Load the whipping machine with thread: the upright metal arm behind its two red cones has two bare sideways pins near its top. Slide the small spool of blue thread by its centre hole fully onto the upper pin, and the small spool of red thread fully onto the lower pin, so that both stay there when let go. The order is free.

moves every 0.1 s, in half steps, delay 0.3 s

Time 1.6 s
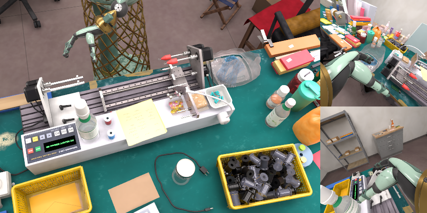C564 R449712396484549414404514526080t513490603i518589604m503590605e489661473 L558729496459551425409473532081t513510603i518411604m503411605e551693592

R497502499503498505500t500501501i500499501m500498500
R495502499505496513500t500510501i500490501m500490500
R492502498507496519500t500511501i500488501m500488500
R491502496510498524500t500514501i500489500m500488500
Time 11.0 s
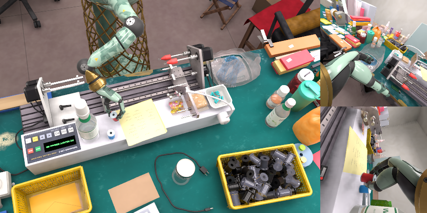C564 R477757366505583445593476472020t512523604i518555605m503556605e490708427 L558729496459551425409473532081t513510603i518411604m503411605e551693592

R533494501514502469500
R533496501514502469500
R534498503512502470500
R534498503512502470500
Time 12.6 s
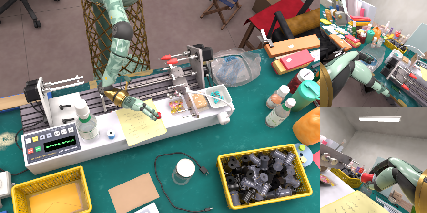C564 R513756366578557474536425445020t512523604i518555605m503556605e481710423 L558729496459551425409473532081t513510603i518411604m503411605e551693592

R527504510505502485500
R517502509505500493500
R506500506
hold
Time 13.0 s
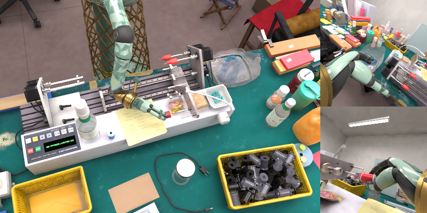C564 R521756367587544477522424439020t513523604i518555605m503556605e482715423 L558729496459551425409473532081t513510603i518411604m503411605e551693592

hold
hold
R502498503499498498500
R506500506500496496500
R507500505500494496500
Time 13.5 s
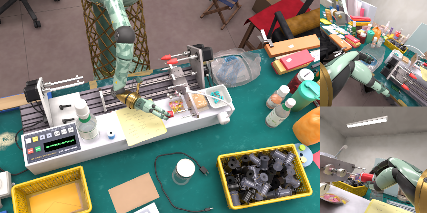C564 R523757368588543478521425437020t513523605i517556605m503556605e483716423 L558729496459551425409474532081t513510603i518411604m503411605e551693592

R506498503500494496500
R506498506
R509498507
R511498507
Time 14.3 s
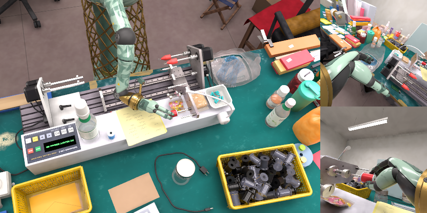C564 R527757369590539482521424438020t513523605i517556605m503556605e483718424 L558729496459551425409473532081t513510603i518411604m503411605e551693592

R509498507
R509498507
R509498507
R511498507t501516495
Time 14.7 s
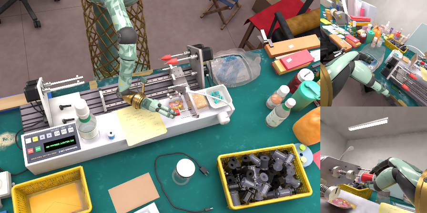C564 R529757370590539482521424438020t513523605i517556605m503556605e485718424 L558729496459551425409474532081t513510603i518411604m503411605e551693592

R511498507
R509498507
R509498507
R510498508
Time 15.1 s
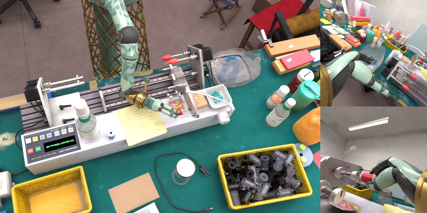C564 R532757370590539482521424438020t513523604i517556605m503556605e486718425 L558729496459551425409474532081t513510603i518411604m503411605e551693592

R510498508
R509498507
R509498507
R510498508
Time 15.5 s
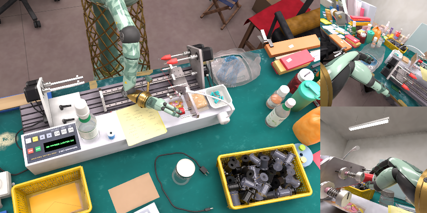C564 R534757371590539482521424438020t513523604i517556605m503556605e487717425 L558729496459551425409474532081t513510603i518411604m503411605e551693592

R510498508
R509498507
R509498507
hold
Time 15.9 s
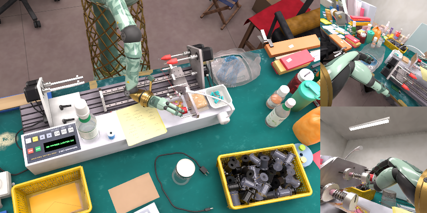C564 R536757372590539482521424438020t513523604i517556605m503556605e488717426 L558729496459551425409474532081t513510603i518411604m503411605e551693592

hold
hold
hold
hold
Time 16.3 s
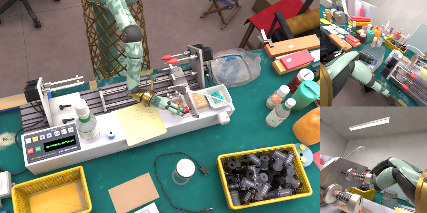C564 R537757373590539482521424438020t513523604i517556605m503556605e489717426 L558729496459551425409474532081t513510603i518411604m503411605e551693592

Rt501508498i500494498m500497499
Rt501500500i500499500m500499500
Rt500499500i500502500m500502500
Rt500498500i500503500m500503500
Rt500497500i500504500m500504500
Rm500504500
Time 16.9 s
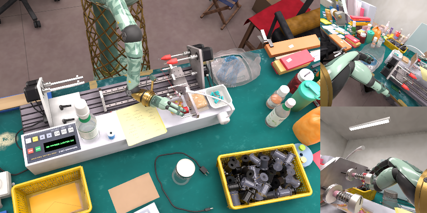C564 R537757373590539482521424438021t512522605i517556605m503556605e489717426 L558729496459551425409473532081t513510603i518411604m503411605e551693592

Rm500502500
R498498504i500501500
hold
R498500504
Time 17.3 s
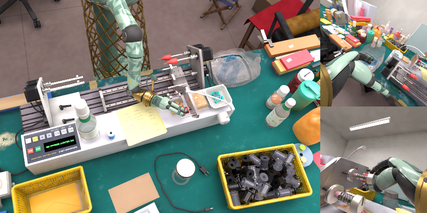C564 R538757373590539482521424438028t512519605i518560605m503560605e489717426 L558730496459551425409473532081t513510603i518411604m503411605e551693592

R492502502m501500500
R480500498
R471498494500500504500
R463496492500504512500e497490495
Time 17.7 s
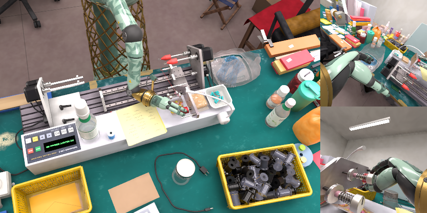C564 R538757373590539482521424438029t512518605i518561605m503561605e489717426 L558729496459551425409474532081t513510603i518411604m503411605e551693592

R463494492498506520500
R465494492497508527500
R465492492496510533500
R464492493494510534500
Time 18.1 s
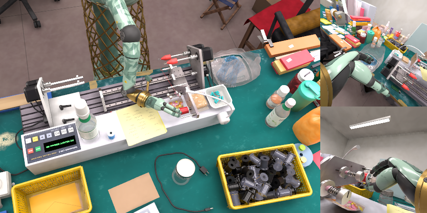C564 R532757371588543481523425438029t512518605i518561605m504561605e488716425 L558729496459551425409473532081t513510603i518411604m503411605e551693592

R464492493496510533500
R464492493497510534500
R466492494497512534500
R466492494497512534500
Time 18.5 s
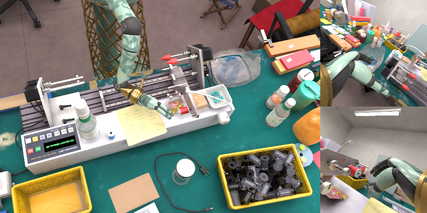C564 R524757368574562474536430438029t512518605i518561605m504561605e489706426 L558729496459551425409473532081t513510603i518411604m503411605e551693592

R466490494495510535500
R468490493495510535500
R468492493497510534500
R466492494496510533500
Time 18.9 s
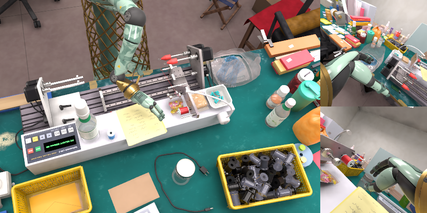C564 R515756366553578467548440436029t512518605i518561605m504561605e492699429 L558729496459551425409474532081t513510603i518411604m503411605e551693592

R466494494496512533500
R468494493495510535500
R468494493495510535500
R468494493497510534500
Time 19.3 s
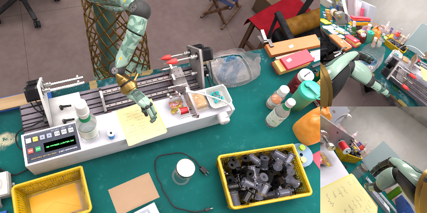C564 R507754364528588461557452433029t512518605i518561605m504561605e496694433 L558729496459551425409473532081t513510603i518411604m503411605e551693592

R468496493497510534500
R468498493495512535500
R468500493495512535500
R468500493496510533500
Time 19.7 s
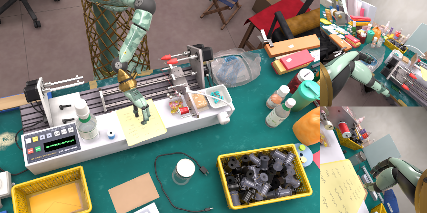C564 R499753362501591458563467430029t512518605i518561605m504561605e499693437 L558729496459551425409473532081t513510603i518411604m503411605e551693592

R467504491496510533500
R469508490497510534500e516530504
R472512491496510533500e514534501
R473514490495510531500
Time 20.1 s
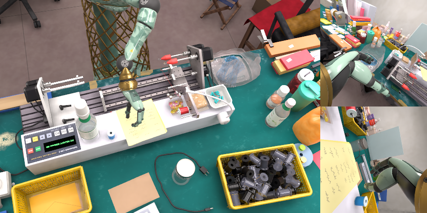C564 R491753360474586456564482425029t512518605i518561605m504561605e503695440 L558729496459551425409473532081t513510603i518411604m503411605e551693592

R476518491496508525500
R481518495498506517500
R487514498499502510500
R496506500499500505500
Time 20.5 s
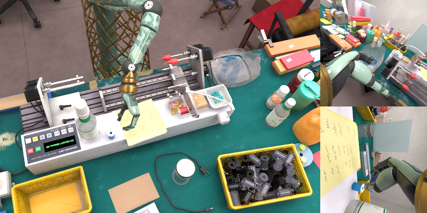C564 R484755357450575457561495421029t512518605i518561605m504561605e506701440 L558729496459551425409474532081t513510603i518411604m503411605e551693592

hold
hold
hold
R490508499t500495500i500504500m500505500
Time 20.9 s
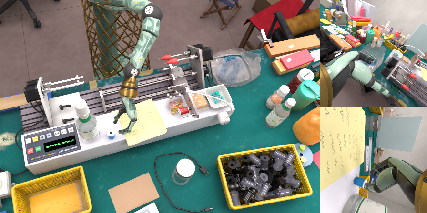C564 R481758355442569458559500419029t512518605i518561605m504561605e506705439 L558729496459551425409474532081t513510603i518411604m503411605e551693592

R482518492
R476524486i500504500
R473528486
R478524490
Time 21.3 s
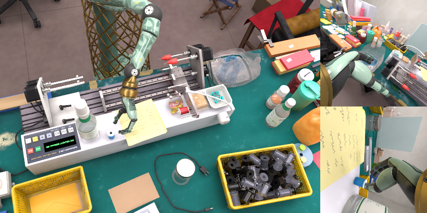C564 R481759355442569458559500419031t512518605i518561605m504561605e505705439 L558729496459551425409473532081t513510603i518411604m503411605e551693592

R483516494
R490508499
hold
hold
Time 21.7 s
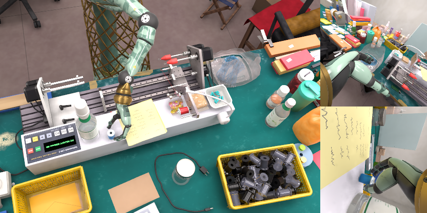C564 R476764351442569458559500419039t512514605i518565605m504565605e502711435 L558729496459551425409474532081t513510603i518411604m503411605e551693592

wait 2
Rt501507500i500495500m500495500
hold
Ri500495500m500495500
Rt500505500i500494500m500495500
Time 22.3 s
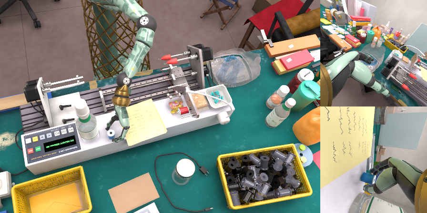C564 R475766351442569458559500419039t512514605i518565605m504566605e501712434 L558729496459551425409473532081t513510603i518411604m503411605e551693592

Rt500505500i500494500m500495500
Ri500494500m500495500
Rt499500500i500499500m500495500
Rt500504499i500497499m500499500
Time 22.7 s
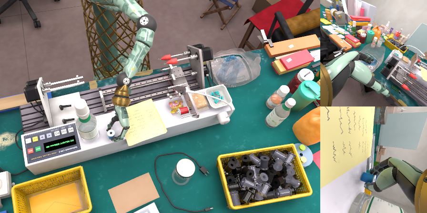C564 R475766351442569458559500419026t513521605i518559606m504560605e501712434 L558729496459551425409473532081t513510603i518411604m503411605e551693592

Rt501511497i500493498m500498499
Rt502518495i500490497m500497498
R499492503501500497500t502518495i500489497m500495498
R500482504502500492500i499488497m500494498
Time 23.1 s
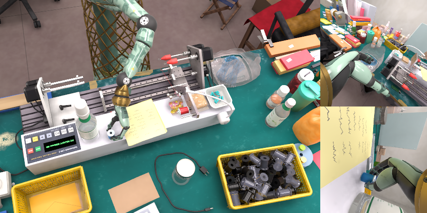C564 R475766351442569458559500419022t513521605i518556606m504556606e501712434 L558729496459551425409473532081t513510603i518411604m503411605e551693592

R505474504503500485500
R510470506502500480500i499488496m500495498
R514470508501500474500
R521474508500498468500
